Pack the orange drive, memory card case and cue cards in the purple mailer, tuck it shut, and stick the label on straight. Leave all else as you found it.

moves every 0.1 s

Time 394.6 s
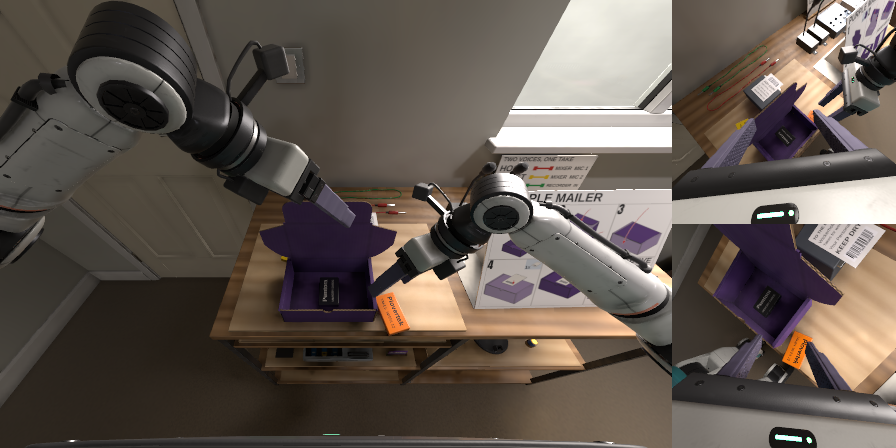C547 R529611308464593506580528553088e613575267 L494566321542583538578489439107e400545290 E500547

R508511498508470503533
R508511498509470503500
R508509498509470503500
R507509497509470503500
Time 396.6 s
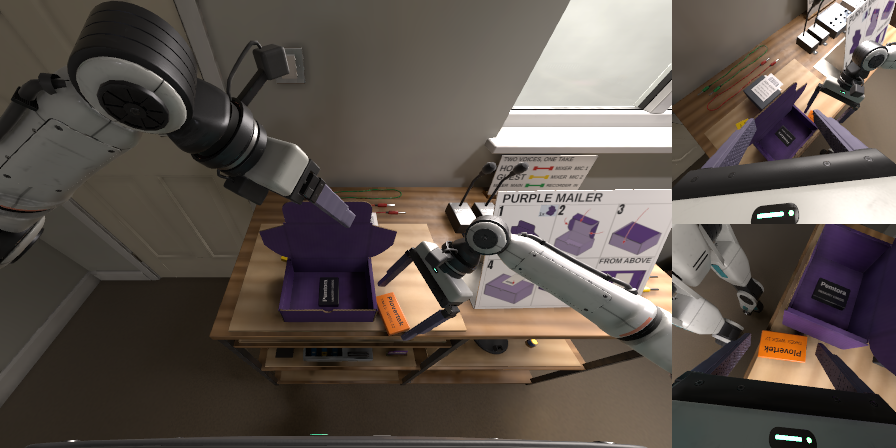C547 R534634304452587486473500596121e617578258 L494567321541583538578489439107e400545290 E500547

R496515499
R497509500
hold
hold
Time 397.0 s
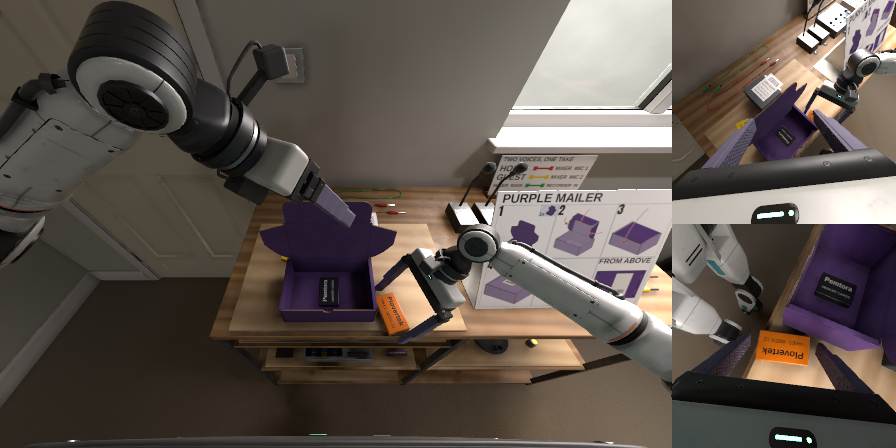C547 R533638304452587486473500596121e616580257 L494567321542583538578489439107e400545290 E500547

R501499499501500500466
hold
R500500500
hold
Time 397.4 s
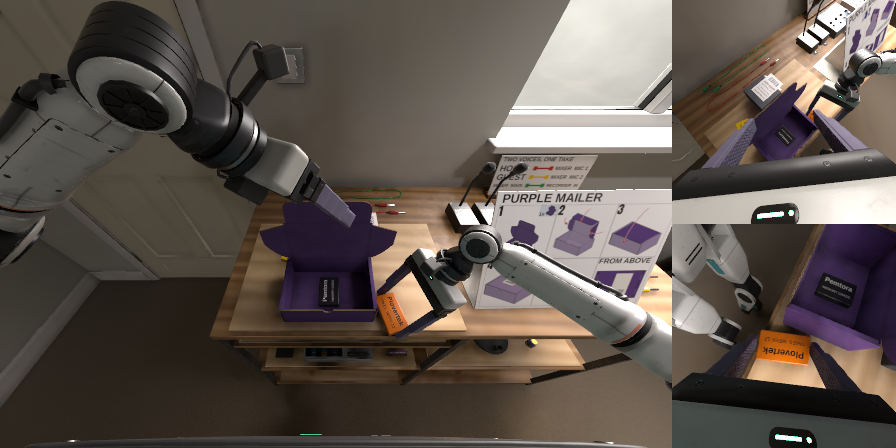C547 R533638304452587487473499596094e616580257 L494567321542583538578489439107e400545290 E500547

hold
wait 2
R500500500499500500490
hold
hold
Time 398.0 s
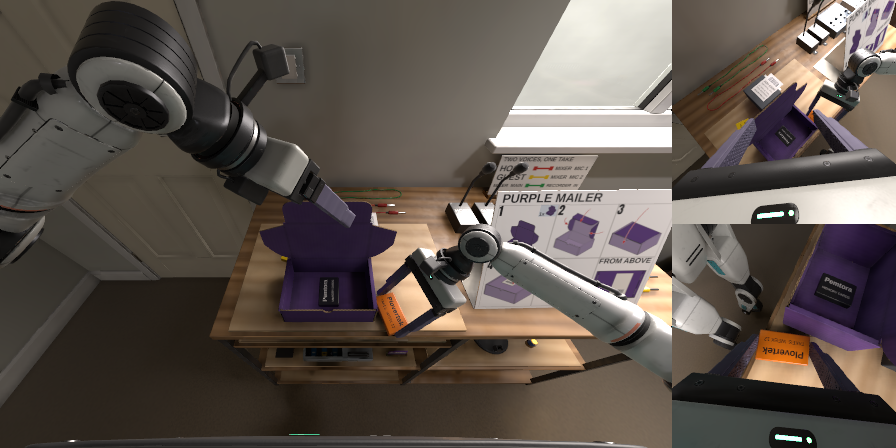C547 R533638304452587487473500596094e616580257 L494567321541583538578489439107e400545290 E500547

hold
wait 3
R503487500 L495496509504507499500
R506473501500502499500 L489492520508513498500
R509465502498511495500 L482488532508515498500
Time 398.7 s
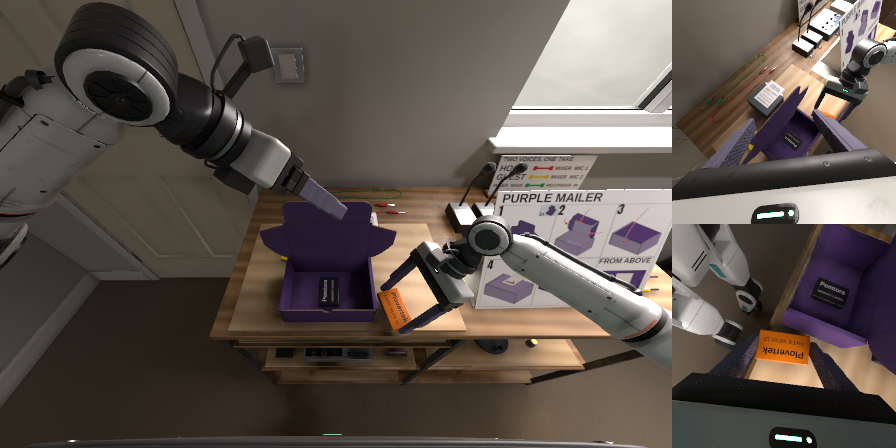C547 R535630304453587488477501597094e618578258 L491564327548579538570492429107e396547288 E500547

R510464501494520490500 L478487540507515499500
R509463500492525488500 L476492544506515499500
R505464500492527489500 L476499544505514499500
R499465499492529491500 L477509543504514499500
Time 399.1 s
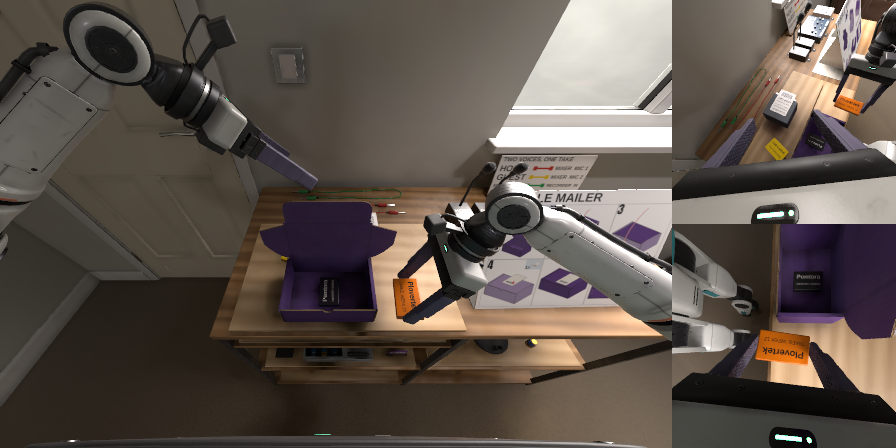C547 R538614304465593495516512598094e619572262 L481562346557576532552497415107e392548284 E500547

R493466499491529493500 L478518541504514500500
R485468500491530495500 L480528536504514501500
R477471501493530496500 L482535531503514501500
R469476502495530498500e477491530 L484542524502514502500
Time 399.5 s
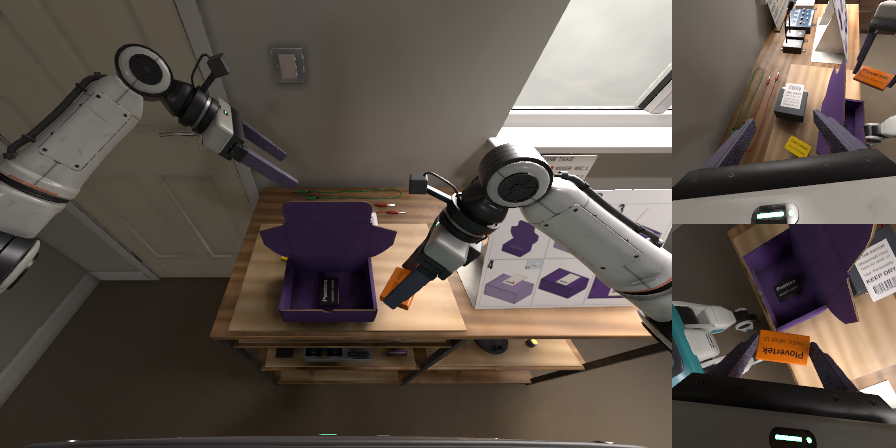C547 R530601304470595499558519579094e612569273 L472575361563575521532500405107e395553286 E500547

R463482505497531499500e476488530 L486546518502514503500
R458492509500532501500e470496527 L490550510501514503500
R455503512503531501500 L492553502501514503500
R457515515507530500500 L495553494501515504500
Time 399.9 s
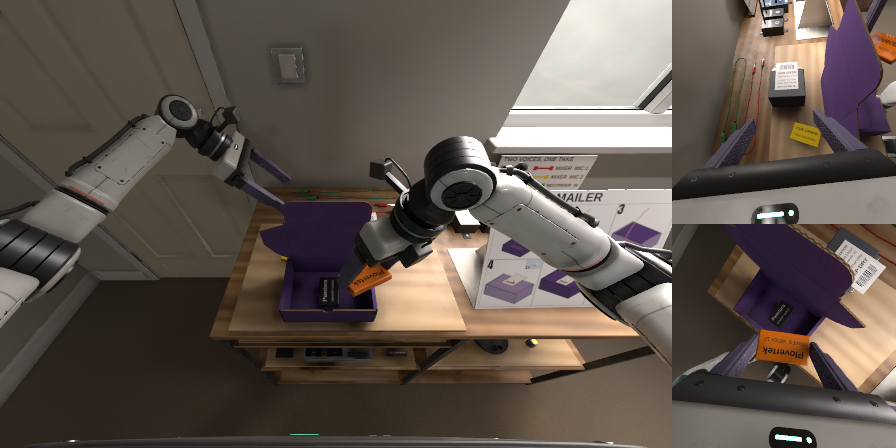C547 R511599308474595514588517545094e598568285 L468597364563577508510502401107e402558288 E500547

R462524518510529499500 L497552487501516506500
R468532520514527497500 L499550479501518507500
R475536519516524495500 L500547475500520508500
R481530515515520493500 L500538479500519509500e513502506
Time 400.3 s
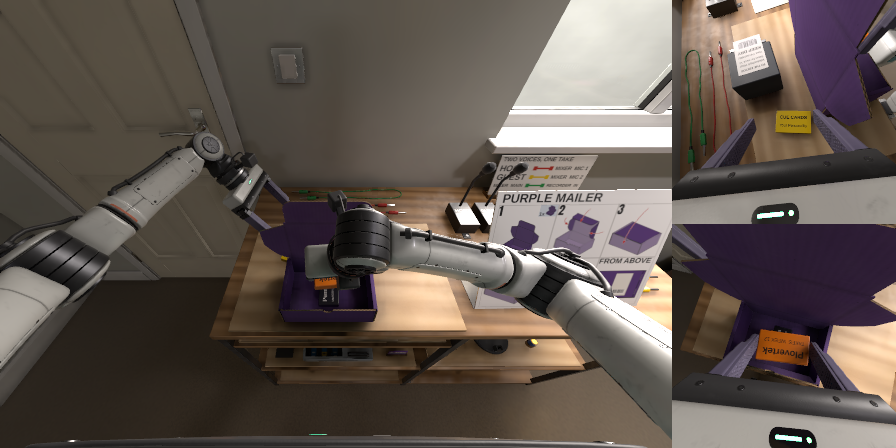C547 R498613316490591541599506510094e579574290 L468618355555583491481502402107e407564289 E500547

R487521511513515493500 L500527486500517509500
R494511505508508496500 L499513493500510505500
R499504501
L500500500500500501500
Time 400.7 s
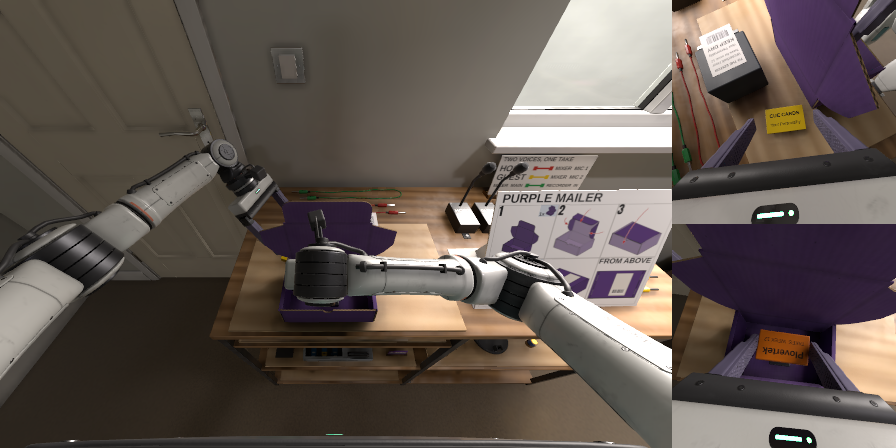C547 R496617319500586550600500500094e569577290 L468624352548586485469500405107e411563291 E500547

hold
R501502500 L501502500500500500500
R501513501 L503512499
R500525502 L506523498
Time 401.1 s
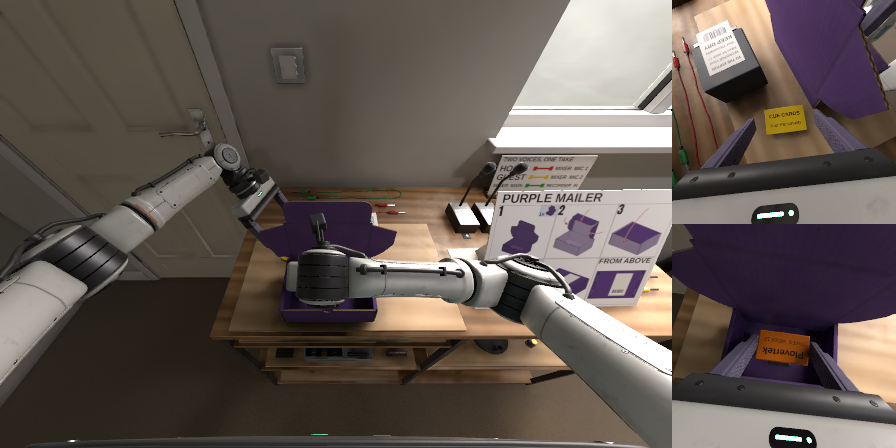C547 R496621319500587550600500500094e569578290 L469627352548587484469500405107e412564291 E500547

R500530502 L507527498
R500528501 L506523499
R500522500 L505519498
R500515500 L504515499
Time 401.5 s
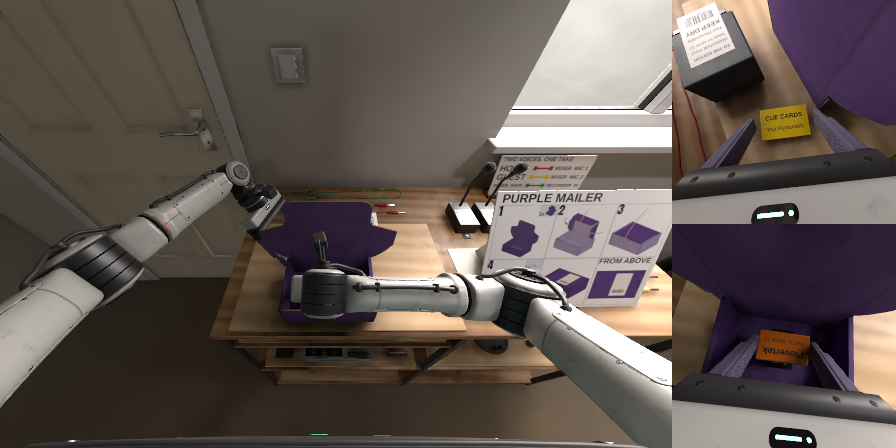C547 R496631319500587550600500500094e571582286 L471636351548586484469500405107e415568291 E500547

R500508500 L502509499
L501503500500500501500
hold
R500500500500500500523 L500499500500500500475
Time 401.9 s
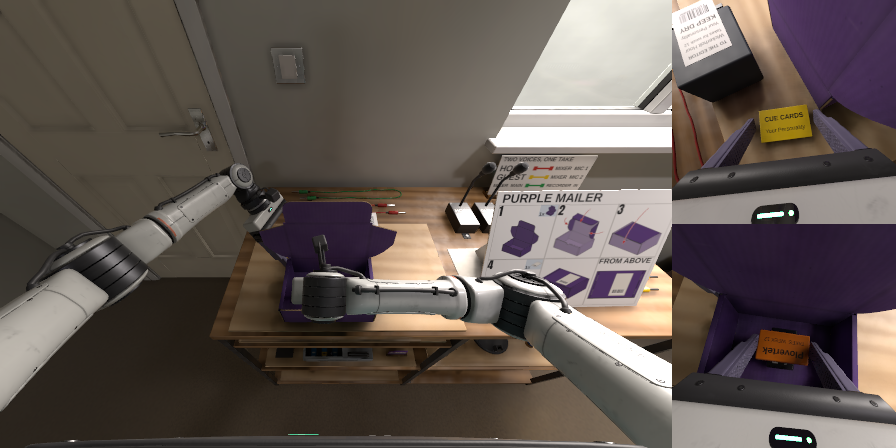C547 R496634319500587550600500500094e571583286 L472638351547587484469500405107e417569291 E500547

hold
hold
hold
hold
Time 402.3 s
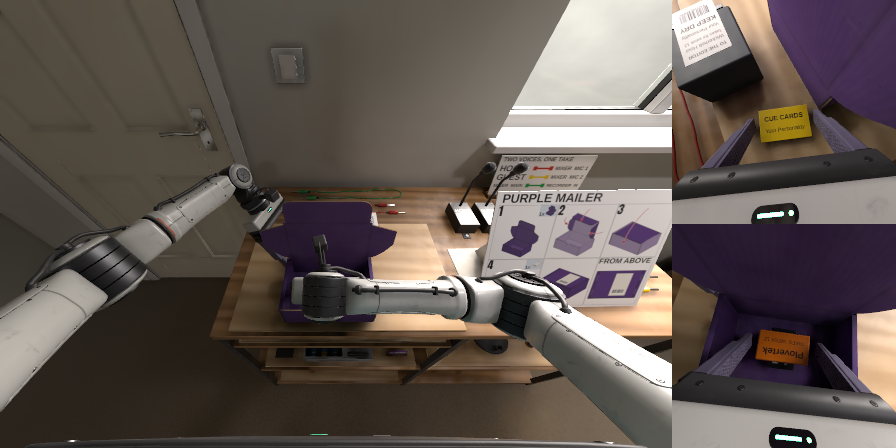C547 R496634319500587550600500500117e571583286 L472638351547587484469500405107e416569291 E500547

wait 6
L500500500500500500490
hold
hold
hold
hold
hold
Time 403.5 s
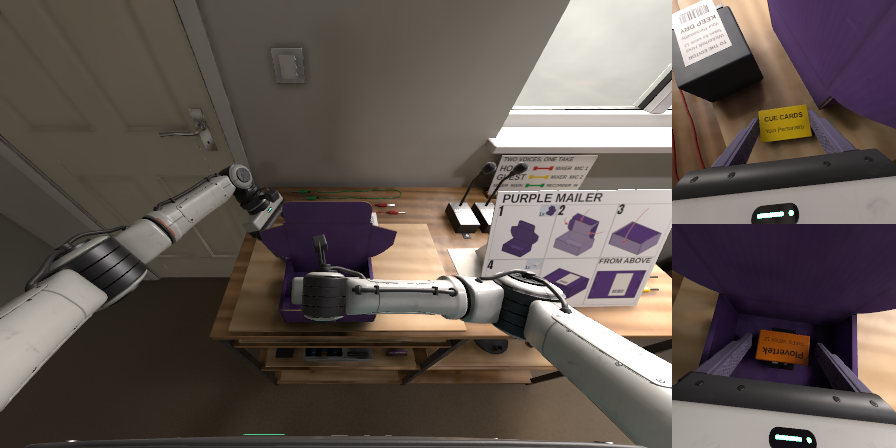C547 R496634319500587550600500500117e571583286 L472638351547587484469500405089e416569291 E500547

R501486497e500493506 L493489506501498501500
R502471495500499500500 L484477512502495503500
R507460495501497501500 L472469515505486507500
R515457497502496501460 L463467515507477511500
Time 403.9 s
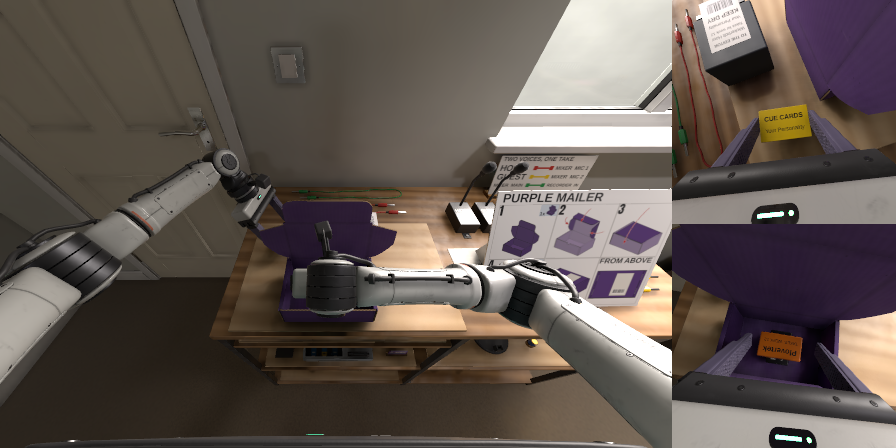C547 R498620318497586551600501503117e572579288 L462628356541591496484503401089e410566289 E500547

R526461501503494501460 L458467507506474511500e455483481
R536469505503494502460 L457468496505474510500
R543477509503494502460 L461471482503474509500
R546483510502495501460e556481483 L466473470501475507500
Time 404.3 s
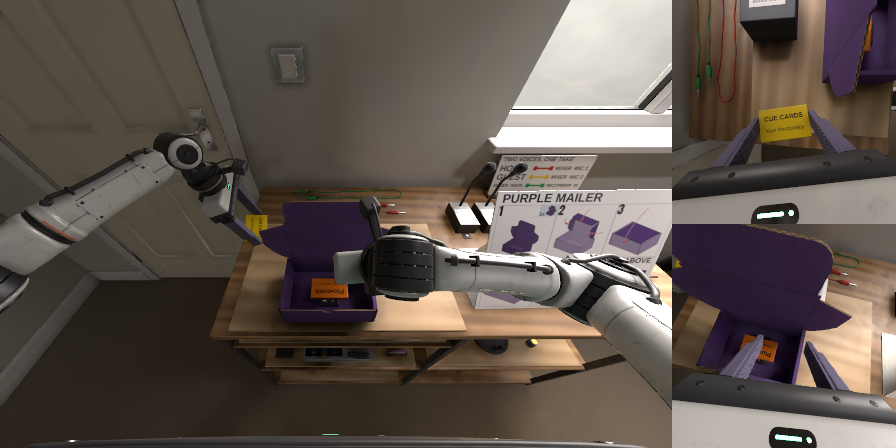C547 R515608320490583554599504513077e591572286 L445615352524596517523511403089e390559279 E500547

R547486510502496500463e555479478 L475477461500476505500
R547487511502496500500e552479472 L484480454499477504500
R548487511501496499500e549479467 L496485450498477503500
R548487512501497499500e544476465 L506489449498477501500
